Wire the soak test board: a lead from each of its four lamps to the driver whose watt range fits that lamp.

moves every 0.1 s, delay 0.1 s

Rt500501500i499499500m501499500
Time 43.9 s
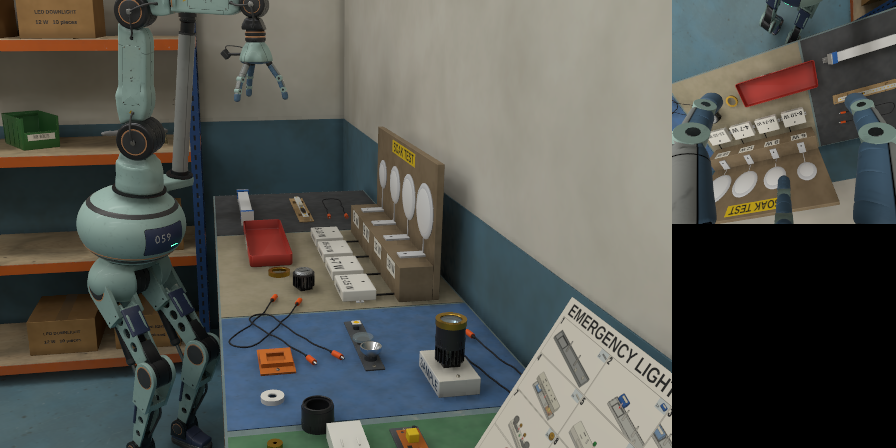C516 R444555787499600500559500581142t500418647i571541647m429541647e358496798

Rt500503500i494497501m506497501
Rt500522506i478487506m522487506
Rt500533507i478487505m522487505
Rt500533505i480488503m520488503
Rt500537499i487493500m513493500
Rt500539492i490495499m510495499
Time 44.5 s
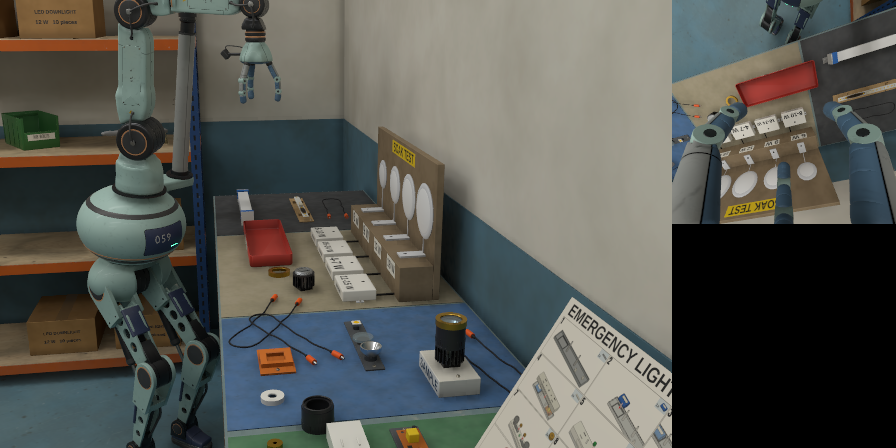C516 R444555787499600500559500581087t500453653i547527652m453527652e358496798

Rt500538486i492495498m508495498
Rt500536480i493496497m507496497
Rt500531475i493496497m507496497
Rt500526475i493496497m507496497
Rt500520478
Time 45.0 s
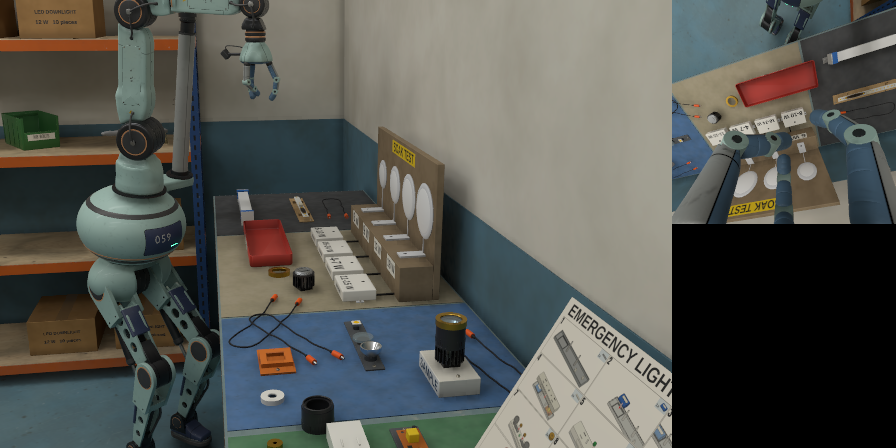C516 R444555787499600500559500581044t500511628i535520648m465520648e358496798

Rt500514483
Rt500507486
Rt500503491 B499501503
Rt500500495 B498504511
Rt500500495 B495509522
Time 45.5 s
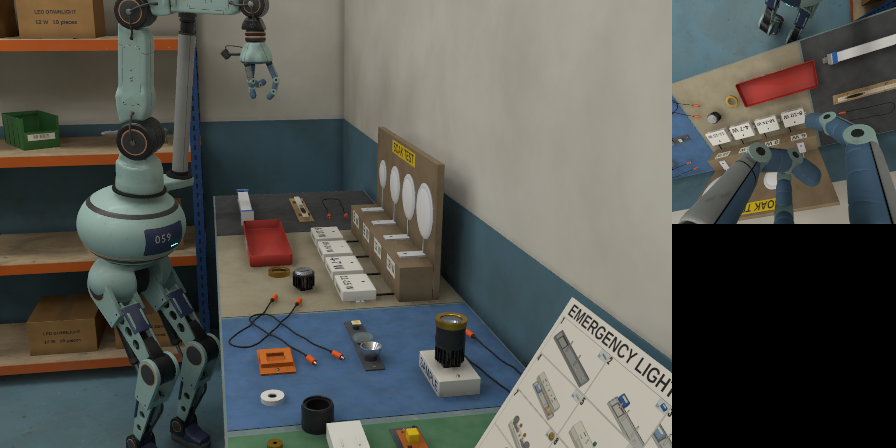C516 R444555788499600500559500581050t500528604i531518647m469518647e358496798

B493513533
B490517543
B488520552
B486523560
Rt500500501 B485525565
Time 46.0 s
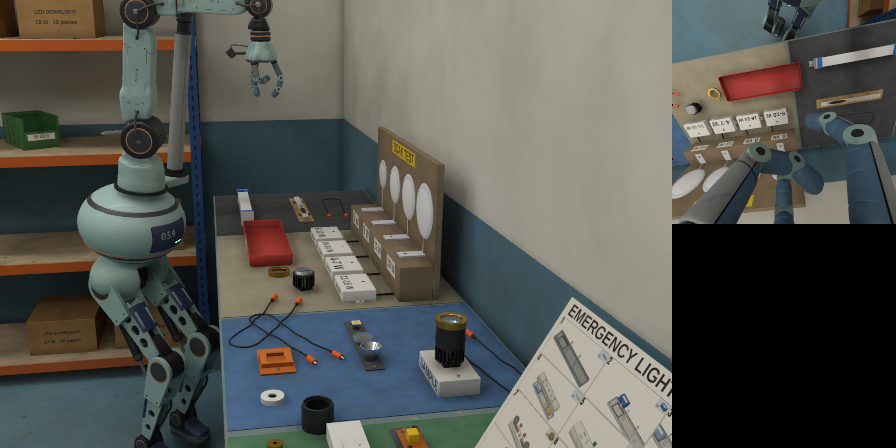C516 R446555811499600500545501589050t500528599i531518647m469518647e359496809

B483527572
Rt500500502 B482528576
B482529578
Rt500500502 B482529578
B482529576
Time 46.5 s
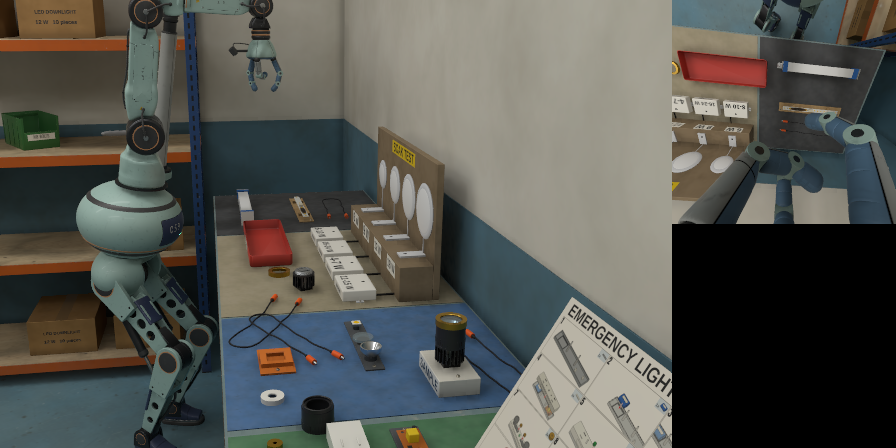C516 R439555853499600499519501598050t500528601i531518647m469518647e357496827

B483528573
B484526569
B485524565
B487521557
B489519548
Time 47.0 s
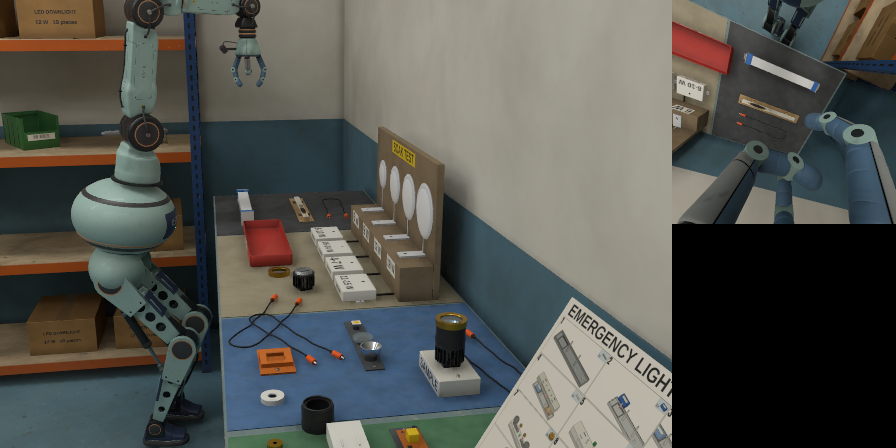C516 R423555890500600499492501600050t500528602i531518647m469518647e350496842

B491516540
B494511529
B496507518
B498503509
hold
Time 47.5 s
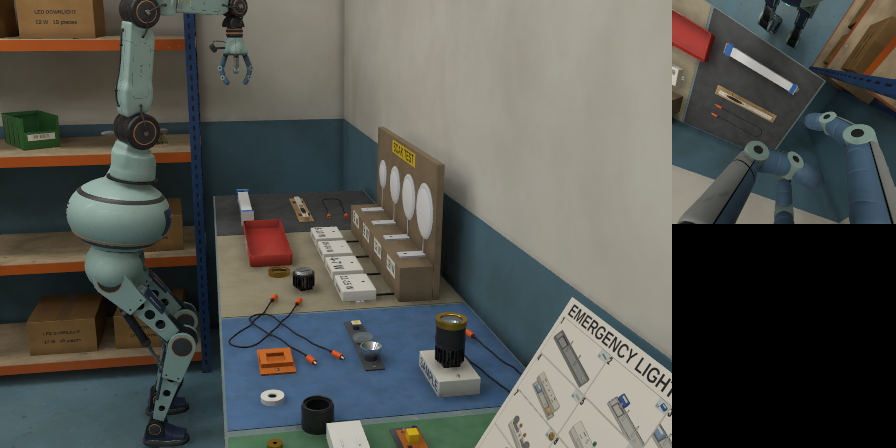C516 R412555904500600499480501598050t500528602i531518647m469518647e347496848

hold
hold
hold
hold
hold
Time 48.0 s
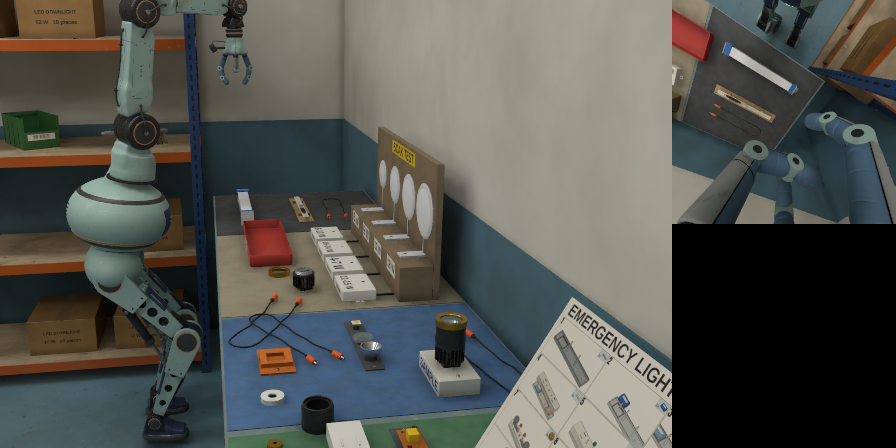C516 R412555904500600499480500598050t500528602i531518647m469518647e347496847

hold
R511510497499500500500
R523521493497500499500
R534532490494501499500
R542540488491501498500
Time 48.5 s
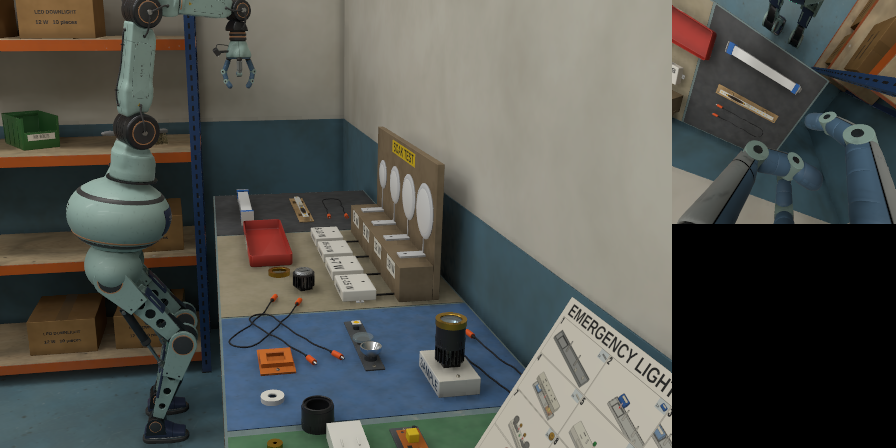C516 R419562902500600496480504598050t500528602i531518647m469518647e352497852

R548545487489501497500
R548545487488501497500
R547544486487502497500
R548545486486502497500
R549546487485501497500
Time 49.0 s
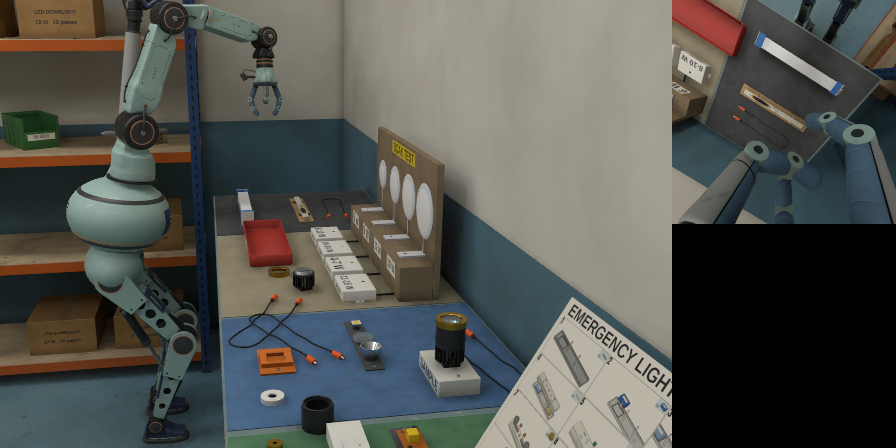C516 R444586894503597475484525595050t500528602i531518647m469518647e374505866

R550547487485501496500
R548545487485502496500
R548546486485502497500
R547547486485501497500
R545548486486501497500
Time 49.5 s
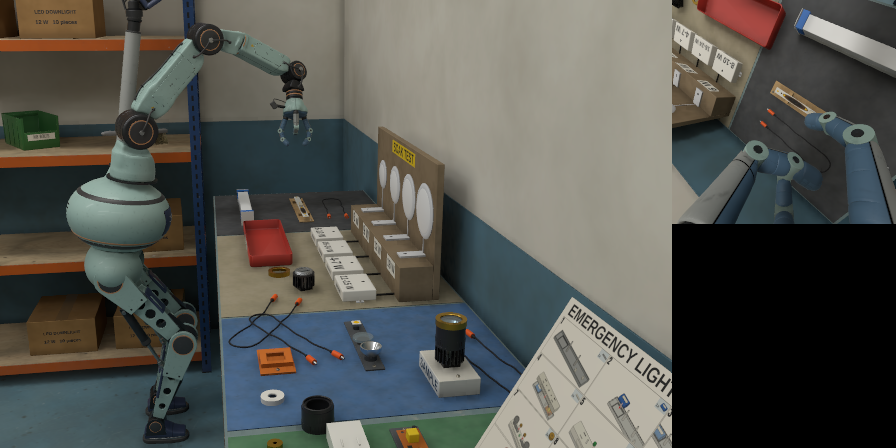C516 R471611886505586449488551585050t500528603i531518647m469518647e400526879

R542551486487501497500
R539555485488500497500
R529558486490500497500
R518557487493500498500
R510550489495500498500
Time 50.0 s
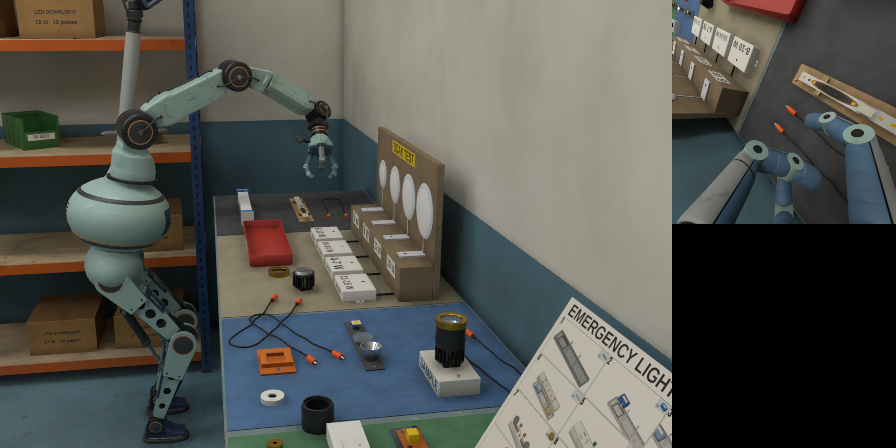C516 R490640878507573432491568572050t500528602i531518647m469518647e417557886

R504537492
R501521496
R500507499
hold
hold
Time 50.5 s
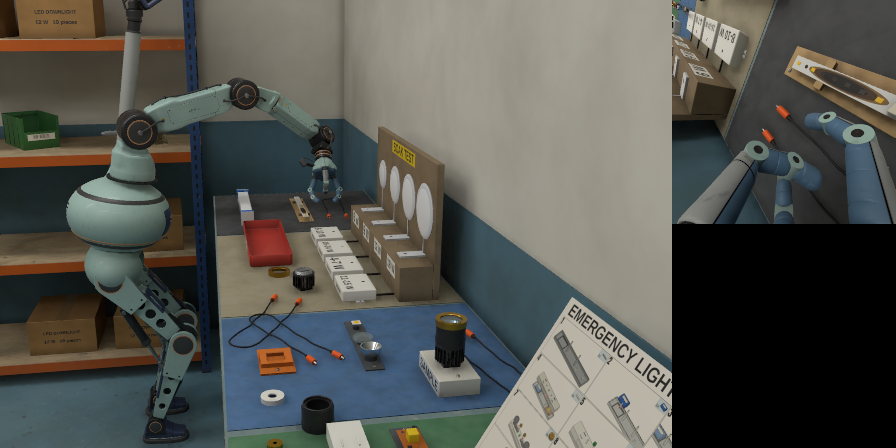C516 R492653875508571430492571570050t500528602i531518647m469518647e420564886

Ri491495500m509495500
Ri488493501m512493501
Ri488493500m512493500
Ri490494499m510494499
hold
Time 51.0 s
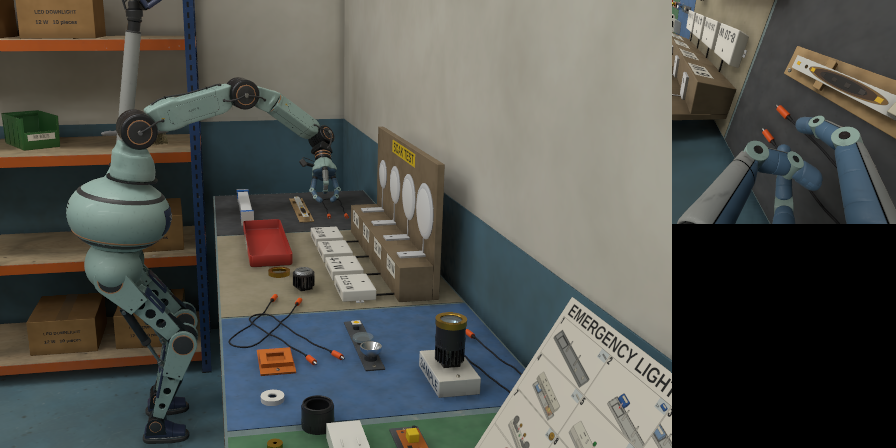C516 R492653875508571430492571570031t500528602i518511647m481511647e420564886

hold
hold
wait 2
R501505493
R503511486
R505516482
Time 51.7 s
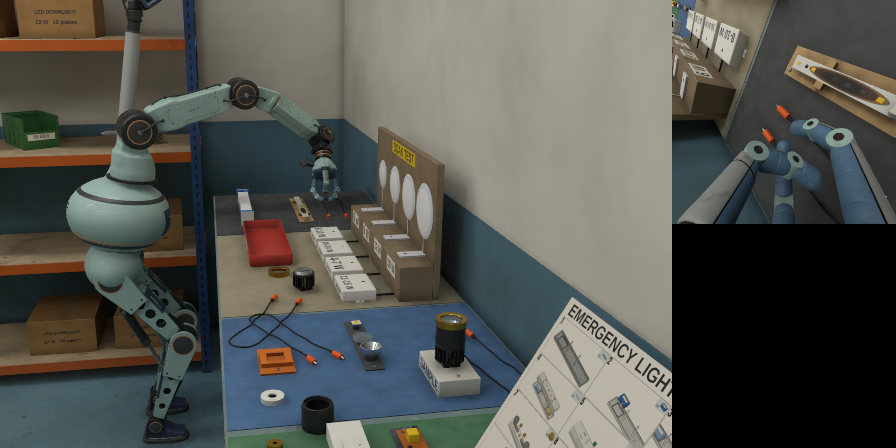C516 R492654873508571430492571570026t500528602i515509646m485509646e420565885

R505518482
R503520486
R502518491500501500500
R501514496
R500508499
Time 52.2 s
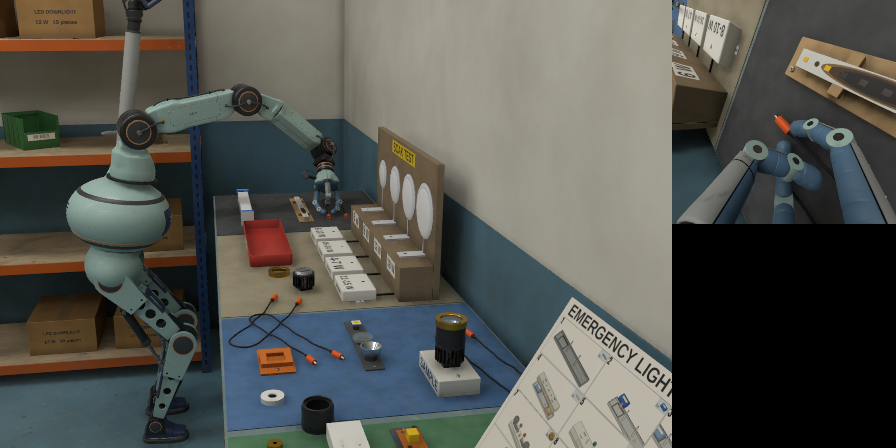C516 R494664865507571430493571570026t500528603i515509646m485509646e423571882

R500504500
Ri500504502m500503502
Ri500507502m500506502
Ri500510503m499508503
Ri490502501m511500500
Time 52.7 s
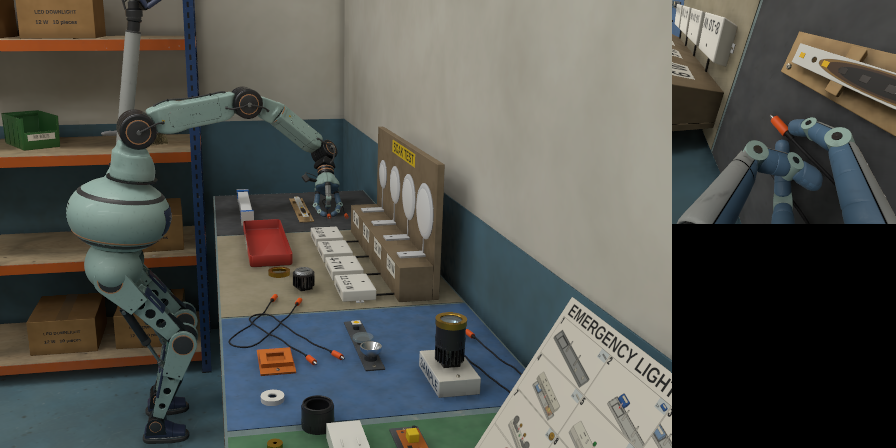C516 R494665866507571430493571570024t500528602i515506646m486507646e423571882

Ri482496494m517495494
Ri484496493
Ri491501496m509499496
Ri492503497m508502497
Ri493504498
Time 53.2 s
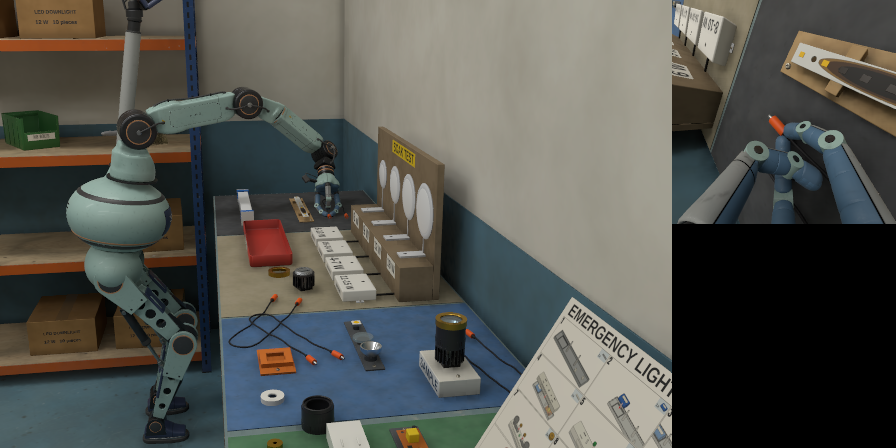C516 R494665865507571430493571570015t500528603i509504646m492504646e423571882

Rt500500499
hold
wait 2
R499488501
R499471501502501500500
R499454501508507500500t500500501
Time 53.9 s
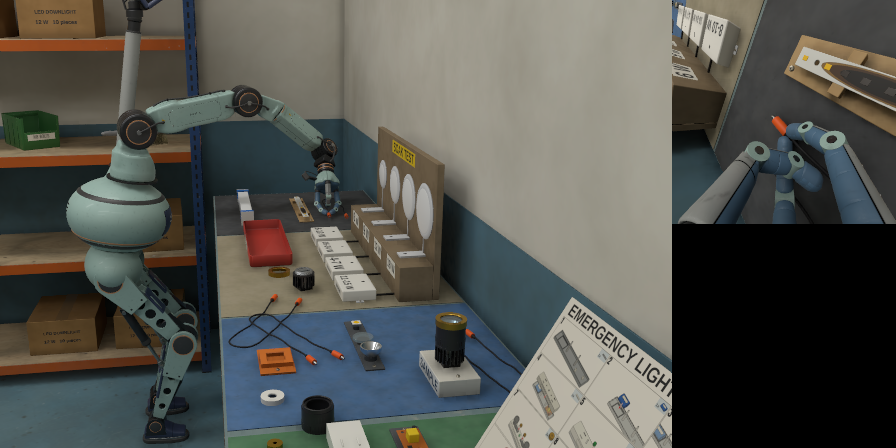C516 R494660866507571430493570571018t500528602i509507647m492507646e422567882

R498446497515514501500i492500497
R497454481520519500500
R498467465524523498500m508498496
R497479457525524495500t500500499
R497486456525524493500t500500498
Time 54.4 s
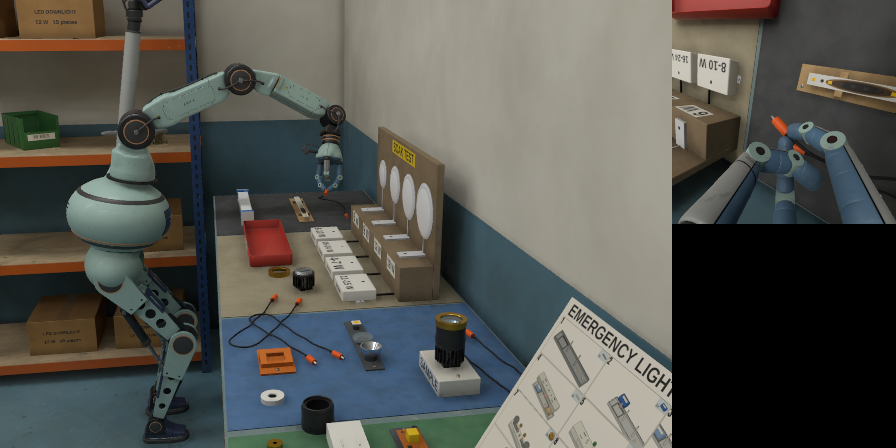C516 R492639854490592462524539589018t500528602i510507647m492507646e419547864

R497489458525524491500
R497491459524525489500
R496493460522524487500
R495495460520524485500
R495496461519524483500
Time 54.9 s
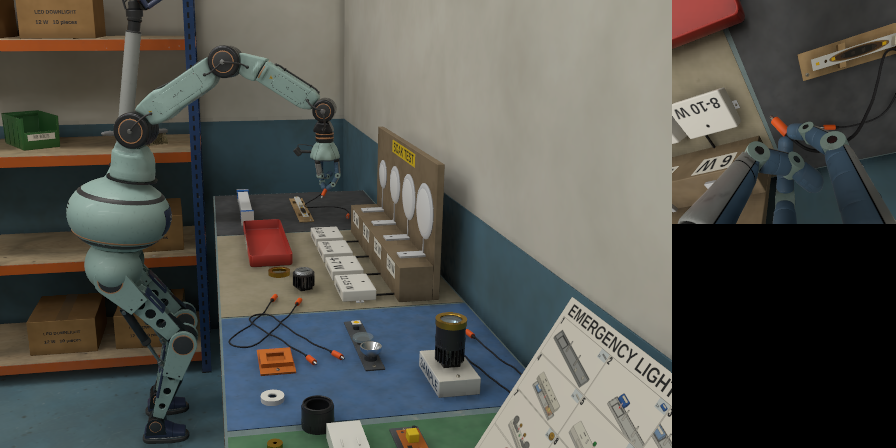C516 R491635833506600507566491574018t500528600i510507647m492507646e411532842

R496496462517523481500
R496497462514522481500
R496498464512520482500
R497500467510518483500
R499501470507516485500
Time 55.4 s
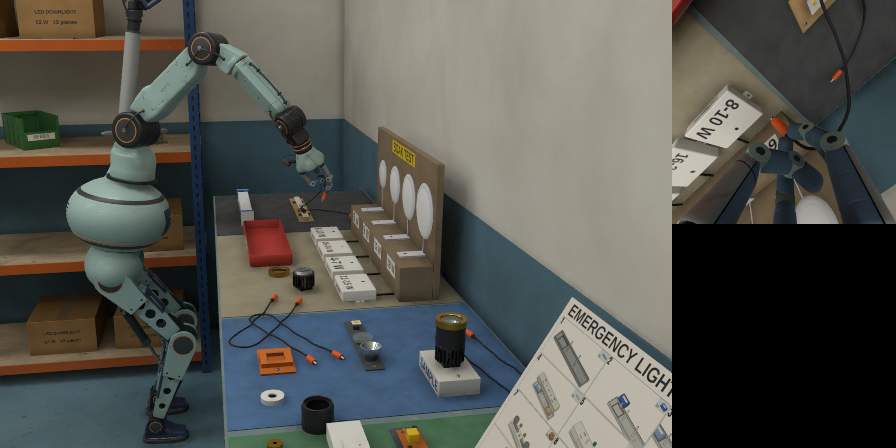C516 R490634814545587522579450537018t500528601i509507647m492507646e402524829

R500503472505515486500
R501506472505514486500
R503512472504512487500
R506518473502511489500
R510524481501507493500
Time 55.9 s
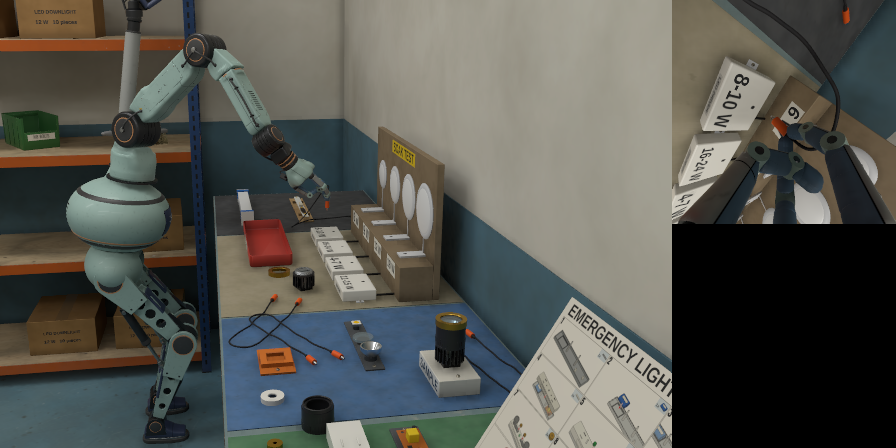C516 R492639798568572514571430513018t500528600i509507647m492507646e402527822

R511526489
R508517495500501498500
R503505499
R500500501500500500500
hold
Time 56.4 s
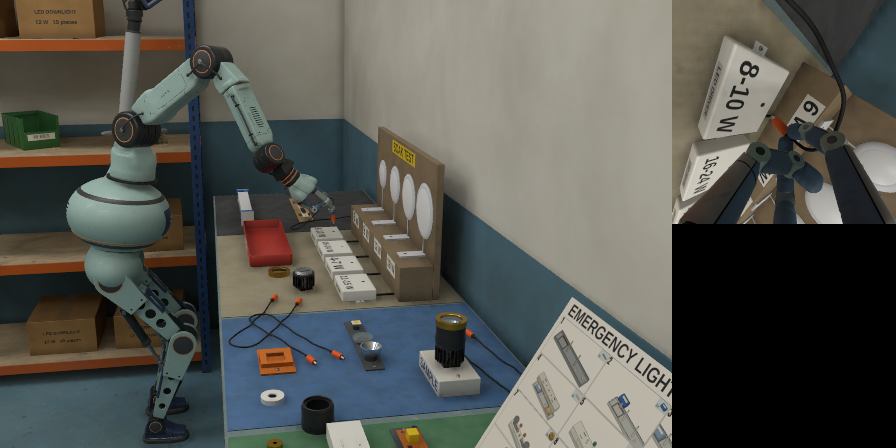C516 R495646795571570513569428511018t500528601i509507647m492507646e406534818

hold
R501504500
R501509501
R501511501
R501510500
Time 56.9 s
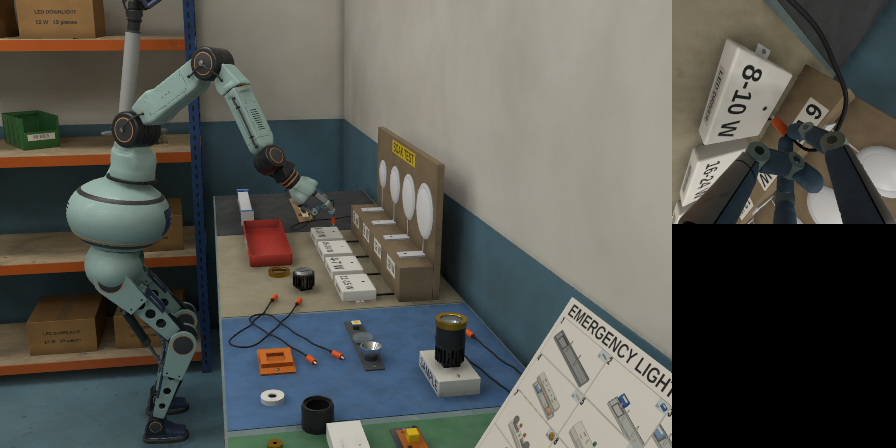C516 R496649795570570513569428511018t500528600i509507647m492507646e408536818

R501508500
R500506500
R500505500
R500505500
R500504499499500501500
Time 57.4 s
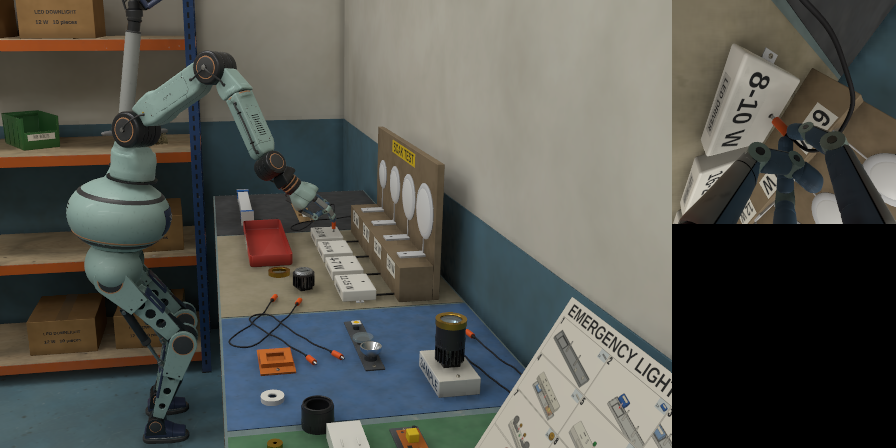C516 R496652795571570513569428511018t500528601i509507647m492507646e409538817

R500503499
R500503499499499501500
hold
hold
hold
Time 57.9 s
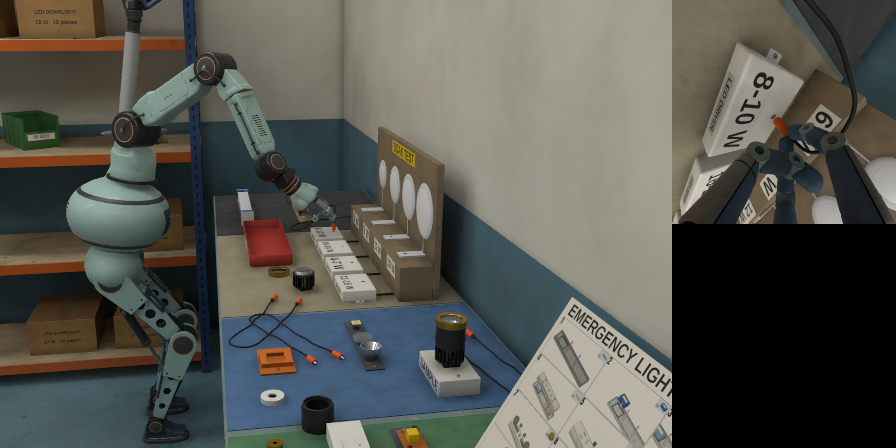C516 R496653795570571513569429513019t500528600i509508647m492508646e409539817

R499504500
R499506500
R499507500
R499508500
R498508500
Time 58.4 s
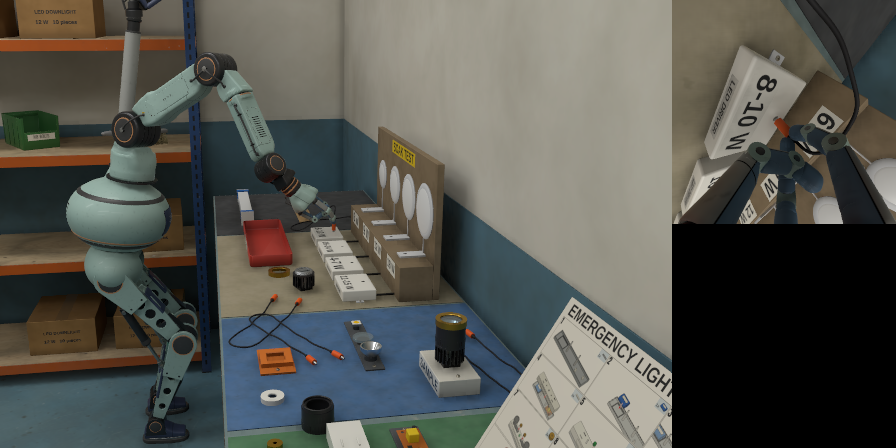C516 R496654795570570513569429513021t500528601i509511647m492510647e410539817

R498509500i492495496m508494495
R499510500i493493496m508493495
R499511500t500500501m508492495
hold
hold
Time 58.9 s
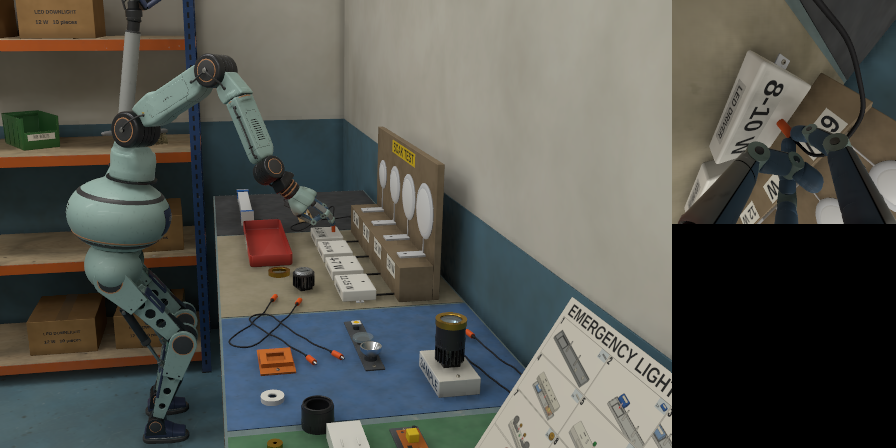C516 R495656795570570513569428513022t500528601i509512647m492511646e410540816

hold
R501503500
R502499500
R502497500
R502497500
R501498500t500500499m508497496
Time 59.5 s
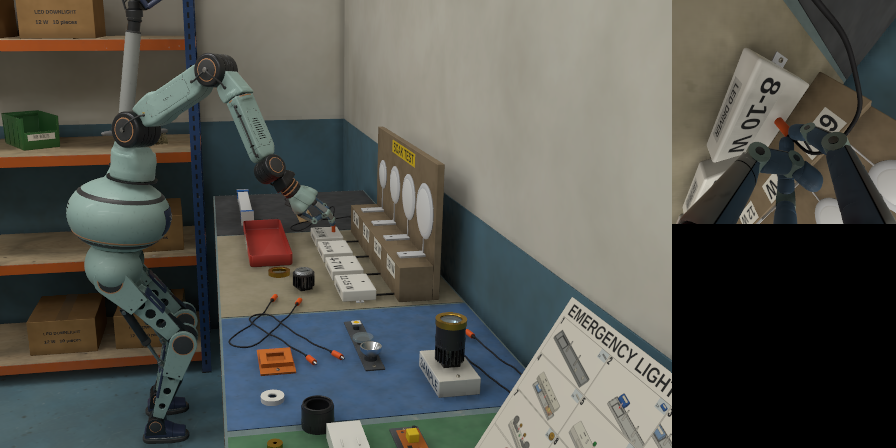C516 R495655795570571513569429513018t500528602i509508647m492507646e410540817

Ri490498496m510498496
Ri488499495m511498495
Rt500500501i487499495m512498495
Rt500500502i504503500m495503500
Ri509505499m491505499
Ri509505499
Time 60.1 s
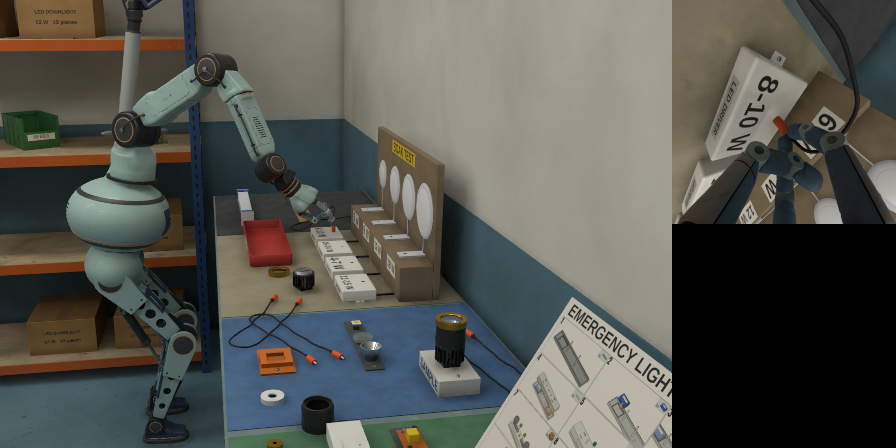C516 R496654795569571513570429513021t500528602i512509646m490507645e410539817

Ri508504499m491505499
Ri502500501m497501501
Rt500500499i498498501m500499502
Rt500500498i497497501m502498502
Rm502498501
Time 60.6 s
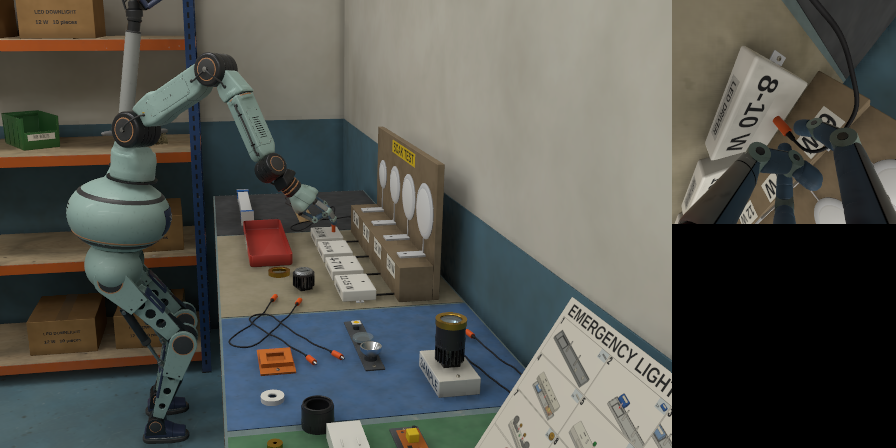C516 R496654795569571513570429513028t500528602i516510647m484510646e410539817

hold
Rt500500501
hold
Rt500500502
Rt500500501
R499498500
R493487499
R485474498501501500500
R477464497507506501500
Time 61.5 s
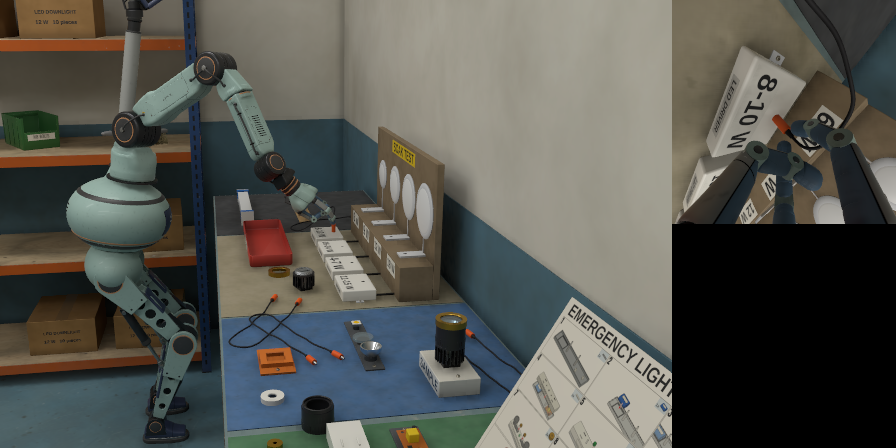C516 R494650794570571512570429513026t500528602i515509647m485509647e406534818

R474459497513511503500
R479462506520517504500
R487471519525522505500
R498482528527524506500
R505491532528524506500
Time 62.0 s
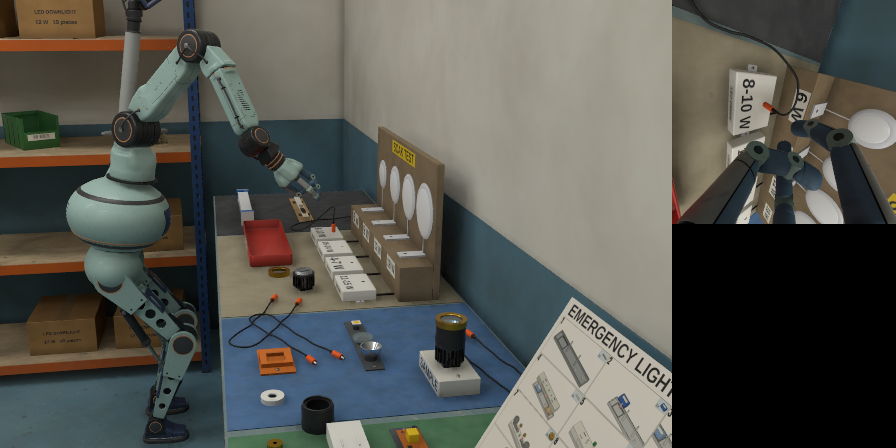C516 R484632799569571515571437469026t500528603i515509647m485509647e395520824

R508496532527523507500
R509497531528524507500
R510498529527524507500
R510500529527524507500
R510500527526523507500
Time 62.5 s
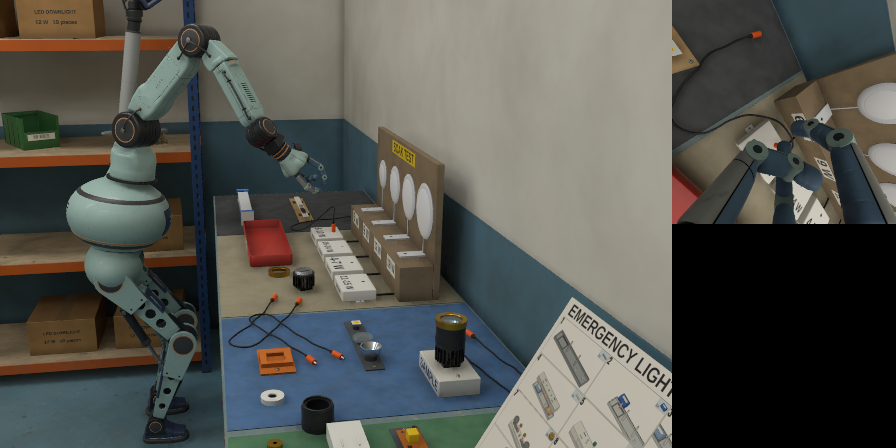C516 R488630816567571520550476417026t500528603i515509647m485509647e396519831

R510500528527524508500
R509500528527524509500
R509501527527524509500
R510502528527524509500
R511503528526524509500
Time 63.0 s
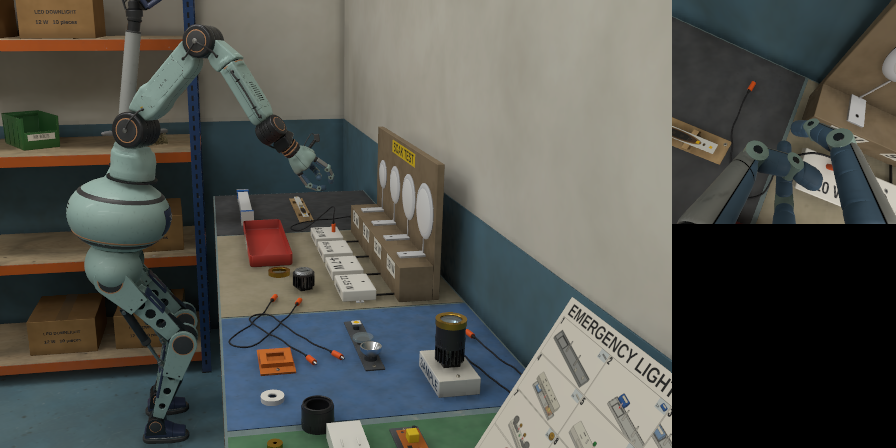C516 R493630831566571525507528404026t500528602i515509647m485509647e399520837

R511504529525524510500
R511506529525524510500
R513511531526524511500
R514517530526523511500
R514529527526524511500
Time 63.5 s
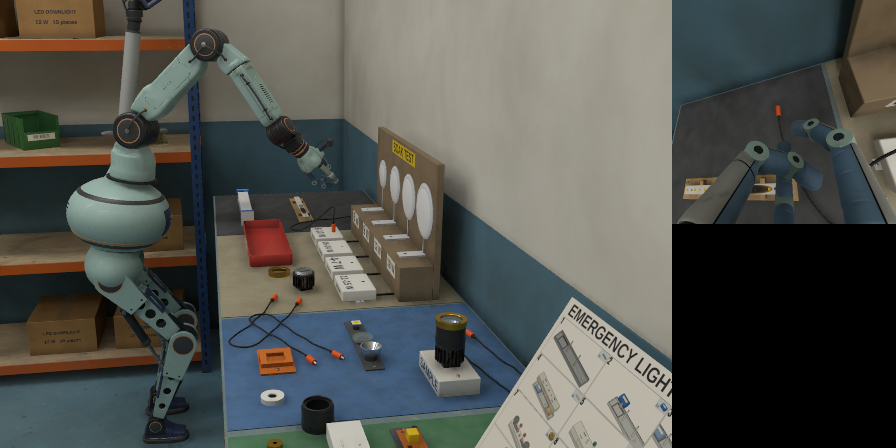C516 R500634848564571530459564435026t500528602i515509647m485509647e405525843

R514539520523522510500
R512540512515514507500
R508533506
R503519502501501500500
hold
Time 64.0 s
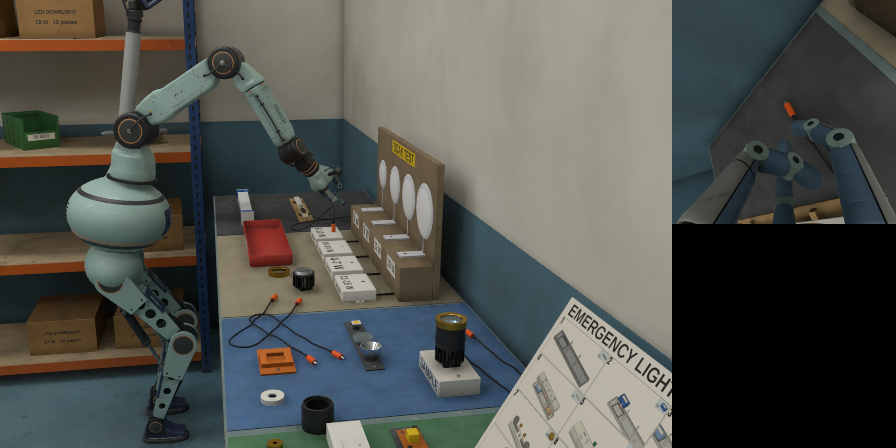C516 R505653856562571533437570468026t500528603i515509647m485509647e415538844

hold
hold
R506505503500501500500
R511511507500503500500
R514516509500504500500
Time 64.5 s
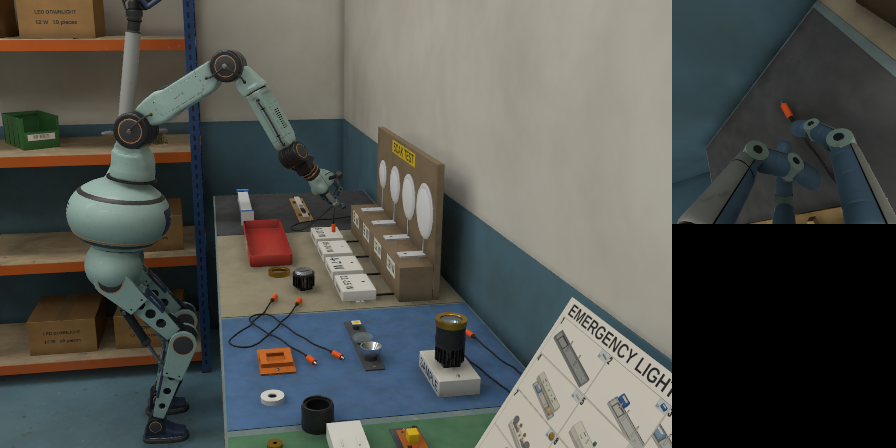C516 R507655857563571532437571469026t500528602i515509647m485509647e417540845

R515518509500505500500
R512518507
R507517504
R503513501
R501508500
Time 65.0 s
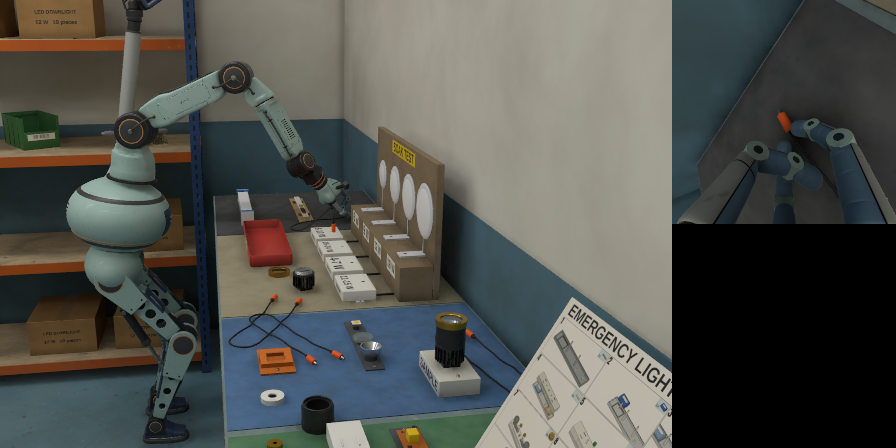C516 R513664861565571529435571472026t500528602i515509647m485509647e422549847

hold
Ri500502501m500502501
Ri500505502m500505502
Ri500507502m499507502
Ri490500500m509500500
